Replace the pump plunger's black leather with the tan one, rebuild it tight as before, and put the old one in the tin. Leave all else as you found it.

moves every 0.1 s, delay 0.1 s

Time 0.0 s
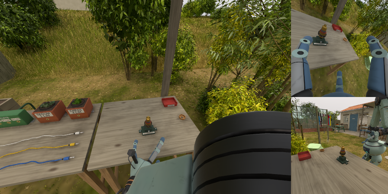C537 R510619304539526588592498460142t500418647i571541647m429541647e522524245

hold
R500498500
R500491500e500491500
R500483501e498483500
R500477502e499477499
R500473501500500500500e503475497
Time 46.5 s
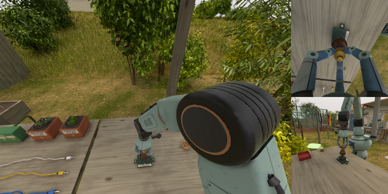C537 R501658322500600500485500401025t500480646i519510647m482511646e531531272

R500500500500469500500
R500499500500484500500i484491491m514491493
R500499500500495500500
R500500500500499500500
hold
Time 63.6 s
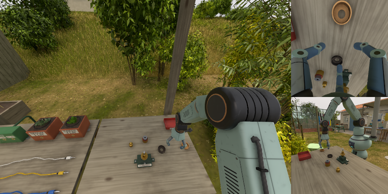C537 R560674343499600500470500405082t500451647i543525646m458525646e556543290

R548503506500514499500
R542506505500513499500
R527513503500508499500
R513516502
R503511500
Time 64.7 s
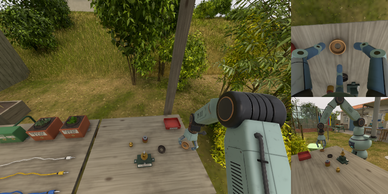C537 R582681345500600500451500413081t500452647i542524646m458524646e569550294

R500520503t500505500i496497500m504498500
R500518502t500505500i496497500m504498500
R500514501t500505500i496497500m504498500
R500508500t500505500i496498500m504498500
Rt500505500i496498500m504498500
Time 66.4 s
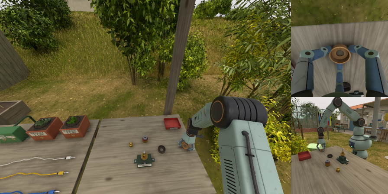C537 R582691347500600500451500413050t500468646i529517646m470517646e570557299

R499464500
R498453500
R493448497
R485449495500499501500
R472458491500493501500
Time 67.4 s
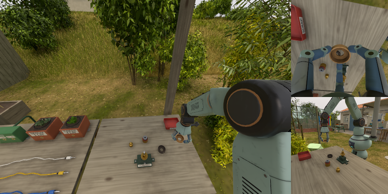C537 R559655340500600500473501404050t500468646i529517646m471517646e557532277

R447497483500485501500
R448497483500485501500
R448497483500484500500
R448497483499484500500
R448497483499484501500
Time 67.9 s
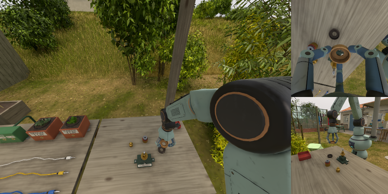C537 R530653331501600501502501400050t500468646i529517646m471517646e545528272

R449498483500485501500
R454499485500486501500
R462501488499488501500
R475507492499492501500
R488512496
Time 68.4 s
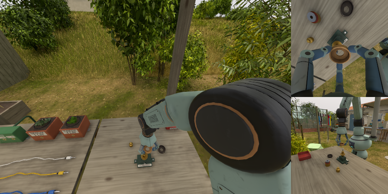C537 R505653322501600500529500404050t500468646i529517646m471517646e534529269

R496509499
hold
hold
R501500500
hold
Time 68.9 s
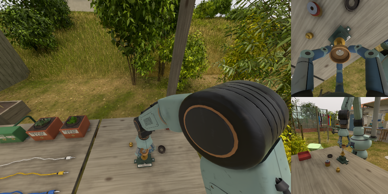C537 R501656321500600500532500405050t500468646i529517646m471517646e532530271

hold
R500509501
R500518501
R500524501
R500525501
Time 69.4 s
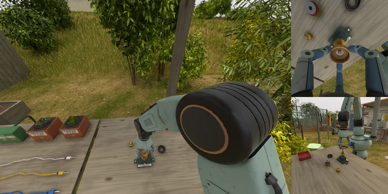C537 R501660322500600500532500405050t500468646i529517646m471517646e531532273

R501523500
R500520500
R500515500i491493497
R500512500
R500506500
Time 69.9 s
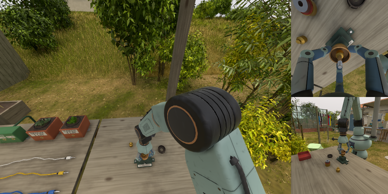C537 R502671322500600500532500405050t500468646i529517646m471517646e528538279

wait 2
Rt500506498i493495498m507496498
R500500500t500502500i498498500m502499500
R500499500t500499500i501501500m499501500
R500497500t500497500i503502500m497502500
R500489500t500495500i504502500m496502500
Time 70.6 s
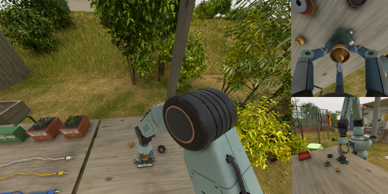C537 R501672322500600500532500405053t500467647i531518646m469518646e527539279

R500479500t500489500i508505500m491505500
R500467500t500491500i506503500m494503500
R500460501
R500464507500501500500
R501475516500502500500
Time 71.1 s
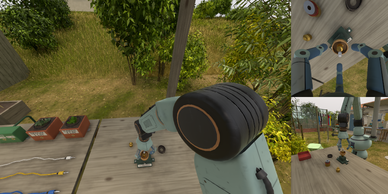C537 R501657322500600500532500405071t500456647i538521646m462522646e532531271

R501490530500504500500
R501501542500507500500
R501508548500508500500
R501512549500508500500
R501519546500508500500
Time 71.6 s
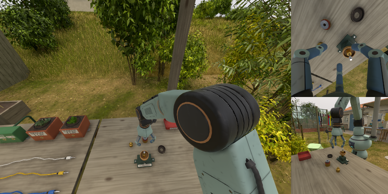C537 R502654339500600500523500403071t500456646i538521646m462522646e532537279

R502527541501508500500
R501536530501505500500
R501542520
R500536510
R500525503
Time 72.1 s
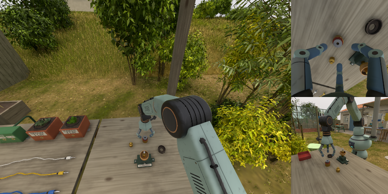C537 R503670358500600499512499401071t500456646i538521646m462522646e529555295

R500512500
hold
R500500500
hold
R500501500t500505500i496498500m504498500
R500507500
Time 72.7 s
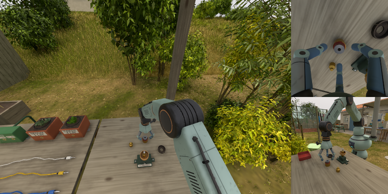C537 R503677359500600500512500401071t500456646i538521646m462522646e528559297

R500514500t500505500
R499519500t500505500i496498500m504498500
R499520499t500505500i496498500m504498500
R500518499t500505500i496498500m504498500
R500515500t500505500i496498500m504498500
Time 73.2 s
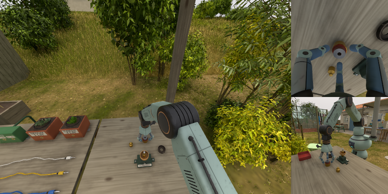C537 R503685359500600500512500401057t500465647i532518646m468519646e527565300

R500508500t500505500i496498500m504498500
R500503500t500505500i496498500m504498500
Rt500505500i496498500m503498500
Rt500505500i497498500m503498500
Rt500499500i497498501m503498501
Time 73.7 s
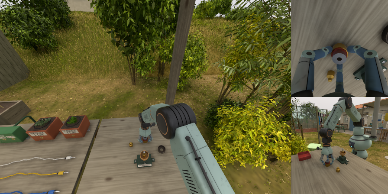C537 R503688359500600500512500401045t500471647i527516646m473516646e526566301

Ri497498501m503498501
Rt500498500i501500500m504497500
Rt500502499i498499499m502499499
Rt500508498i492495497m508496497
Rt500512496i485492494m513492494
Rt500514495i482490492m517490492
R500499500
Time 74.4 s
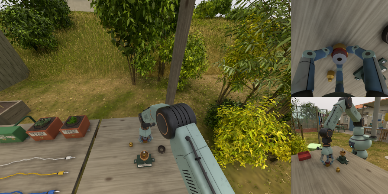C537 R503688359500600500512500401039t500473646i524514646m476514646e526566301

R500493500
R500486500
R500477500
R500469500
R500461500
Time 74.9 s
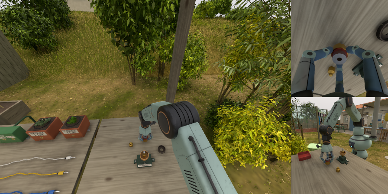C537 R503679359500600500512500401038t500473646i524514646m477513646e528560298

R500458498
R500458494
R500459489
R499463481500498500500
R499469473500496499500
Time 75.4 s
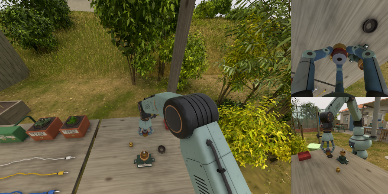C537 R503660356499600501513501401038t500473646i524514646m477513646e530549291

R499477466499494499500
R499484462499493500500
R499490458499493500500
R499493458500493500500
R499494462500494500500
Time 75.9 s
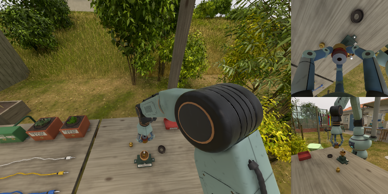C537 R502650334500600501525501403038t500473646i524514646m477513646e533533274

R499495467499495500500
R499500475499496500500
R500506484499497500500
R500513491
R500517496
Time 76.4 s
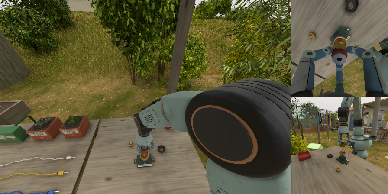C537 R502652322500600500532500405038t500473646i524514646m477513646e534529268

R500516499
R500513500
R500506500
hold
hold
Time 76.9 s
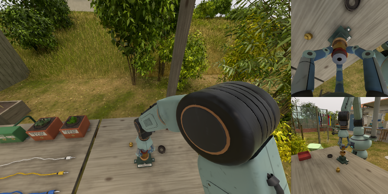C537 R501658321500600500532500405038t500473646i524514646m477513646e531531272

R500502499m517492493
R500506499
R500508500
R500507500
R500507500
R500508500
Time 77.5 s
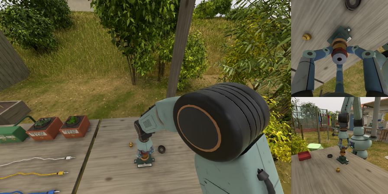C537 R501662321500600500532500405038t500473646i524514646m477514646e530533274

R500511500
R500512500
R500511500
R500508500
R500504500
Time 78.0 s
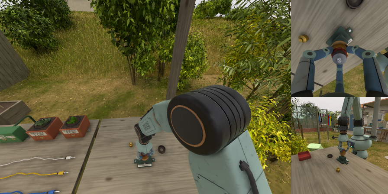C537 R501668321500600500532500405038t500473646i524514646m477514646e528537277

hold
hold
Rt500506498i491496497m508495497
Rt500501500i499500500m501500500
R500499500t500498500i502501500m498501500
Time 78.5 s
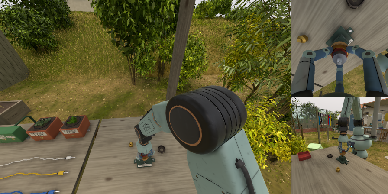C537 R501669321500600500532500405040t500472646i525514646m476514647e528537277

R500497500t500496500i504502500m497502500
R500489500t500491500i507504500m493504500
R500479500m493504500
R499469501t500495500i504502500
R497465503t500499500m498501500
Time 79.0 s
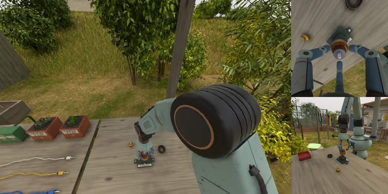C537 R501660321500600500532500405057t500463646i532518647m469518647e531532273

R490473510
R482487519
R473498528
R468506534500499500500
R466511536
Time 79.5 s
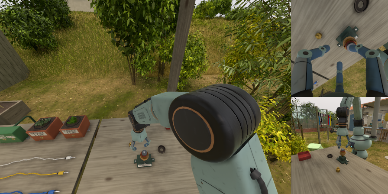C537 R492653331500600500532500405058t500463646i532518647m468519647e529534274

R467514534
R470523531
R475532526
R483540518
R490543510
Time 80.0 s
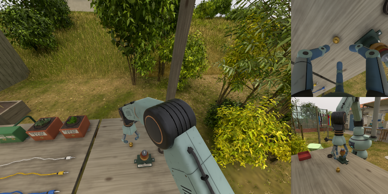C537 R477665348500600499533499405058t500463646i532518647m468519647e517552287

R495537504
R499526501
R500513500
hold
R500500500
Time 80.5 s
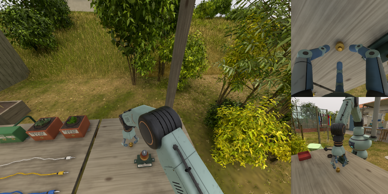C537 R475680350500600500532500405058t500463646i532518647m468519647e512564293

hold
R500501500t500505500i495498500m504497500
R501507500
R501514499t500505500i496498500m504497500
R501519499t500505500i496497500m505497500
R501521499t500505500i496497500
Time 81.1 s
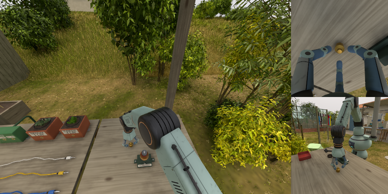C537 R475685349500600500533500405046t500469646i527516647m473515647e512567294

R500519500t500505500i496497500m505498500
R500515500t500505500i496498500m505498500
R500508500t500505500i495498500m505497500
Rt500505500i495498500m504497500
R500500500t500505500i496497500m504497500
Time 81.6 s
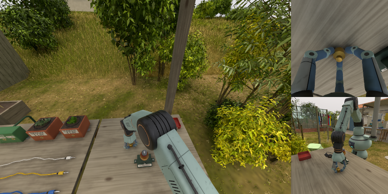C537 R475691349500600500533500405031t500477647i521512647m480512647e511571296

Rt500499500i496497500m505497500
Rt500501499i499499499m501499499
Rt500506498i493496497m507496497
Rt500512495i487493493m513493493
Rt500514494i483491491m516491491
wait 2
Ri485490492
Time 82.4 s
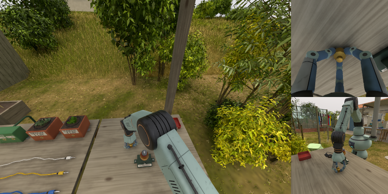C537 R475692349500600500533500405025t500480646i518511646m482510646e511571296

R500498500
R500490500
R500480500
R500468500
R500458499
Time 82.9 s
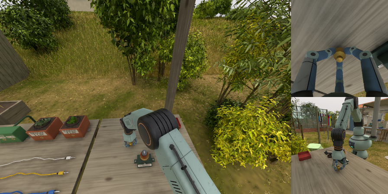C537 R475683349500600500532500405025t500479646i519511646m482510646e512565294

R502451498
R505451495
R512455487
R520461480
R527470473
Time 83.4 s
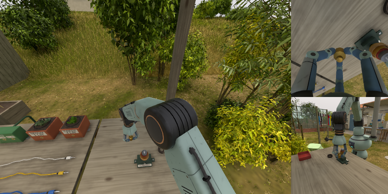C537 R479661345500600500533500405025t500479646i519510646m482510646e517551286

R532481467
R534488465
R534493466
R530497469
R524500475
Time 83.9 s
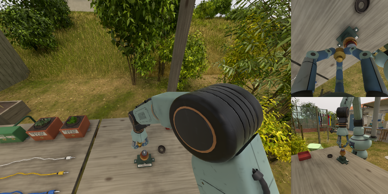C537 R496653327499600501533501405025t500479646i519510646m483510646e529533273

R515506485
R507510494
R502508498
hold
hold
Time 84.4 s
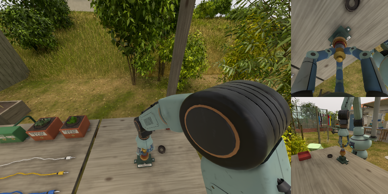C537 R502656321500600500532500405025t500479646i519510646m483510646e532530270

Ri484492492m514490492
R500500501500501500500
R500503501500503500500
R500506501500505500500
R499506500500509500500
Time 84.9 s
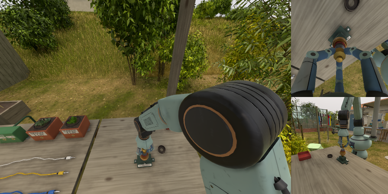C537 R501657322500600500529500404025t500479646i518511646m482509646e532531271

R499504500500514500500
R500504500500516500500
R500505500500516500500
R500504500500515500500
R500503500500514500500i485490492m515491492
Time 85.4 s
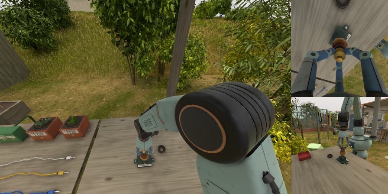C537 R501660322500600500504500400025t500480646i518511646m482510646e531532273

R500502500500509500500
hold
hold
R500502500500508500500
R500502500500518500500
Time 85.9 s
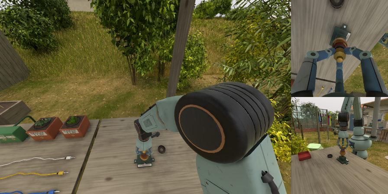C537 R501660322500600500491500400025t500480646i518511646m482510646e531532273

R500502500500533500500
R500502500500547500500
R500502500500553500500
R500502500500554500500
R500502500499555500500
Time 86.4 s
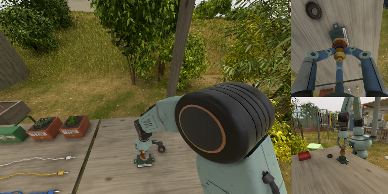C537 R501660322500600501426500433025t500480646i519510646m482510646e531532273

R500501500499555500500
R500501500500554500500
R500502499500555500500
R500501499500555500500
R500501500499555500500
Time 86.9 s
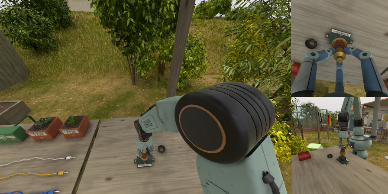C537 R501660322500600501407500538025t500480646i518510646m482510646e531532272

R500501499499555500500
R500501499500554500500
R500501499500554500500
R500501499500554500500
R500501499500555500500
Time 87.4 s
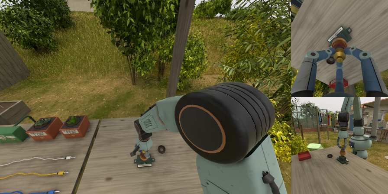C537 R502660321500600500473500596025t500480646i518511646m482510646e531532273

R500501499500555500500
R500501499500554500500
R500501499500554500500
R500501500500554500500
R499501500500555500500
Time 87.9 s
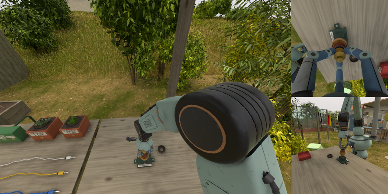C537 R502660321500600500575500566025t500480646i519510646m482510646e531532273

R499501500500554500500
R500501500500554500500
R500501500500554500500
R499501500500552500500
R499501500500542500500
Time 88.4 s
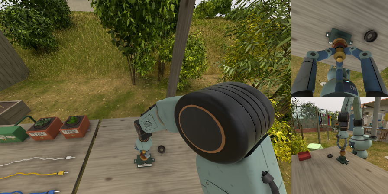C537 R501660321500600500598500481025t500480646i519510646m482510646e531532273

R500501500500531500500
R500501500500517500500i484492493m514489493
hold
hold
R500501500500496500500t500510496i488493494m511492494
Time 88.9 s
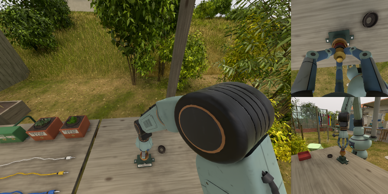C537 R501660321500600500584500445025t500480646i518511646m482510646e531532273

R500500500500491500500t500503499i496498499m504497499
R500500500500483500500t500499500i501500500m499501500
R500500500500473500500t500497500i503501500m498502500
R500500500500461500500t500496500i505502500m497503500
R500499500500452500500
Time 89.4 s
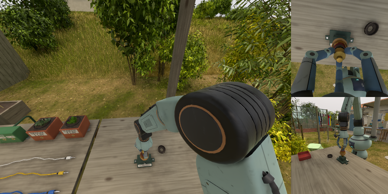C537 R501660321500600500599500483032t500476646i521513646m479511646e531532273

R500499500500449500500i502501500m498502500
R500499500500448500500t500498500i501500500m498501500
R500499501500447500500i501500500m498501500
R500499501500447500500
R500500500500447500500t500499500m499501500
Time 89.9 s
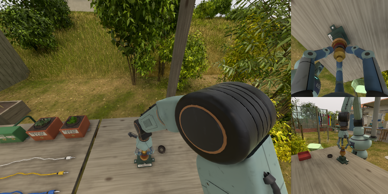C537 R501659322500600500575500566038t500473646i523513646m477513647e531532272

R500500500500448500500
R500500500500447500500
R500500500500447500500
R500500500500447500500
R500500500500448500500
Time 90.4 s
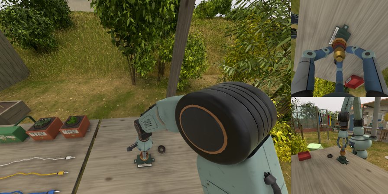C537 R501659321500600501486499599039t500472646i524514646m476514647e531532272

R500500500500448500500
R500500500500447500500
R500500500500447500500
R500500500500447500500
R500500500500447500500
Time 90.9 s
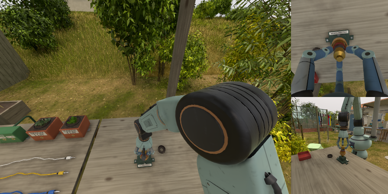C537 R501659322500600500406499534039t500472646i524514646m476514647e531532272

R500500500500447500500
R500500500500447500500
R500500500500448500500
R500500500500448500500
R500500500500447500500
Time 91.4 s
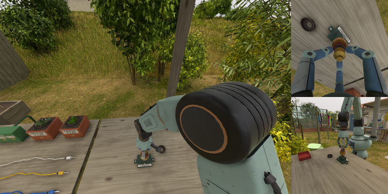C537 R501659322500600500419500441039t500472646i524514646m476514647e531532272

R500500500500447500500
R500500500501448500500
R500500500501447500500
R500500499500449500500
R500500500500458500500
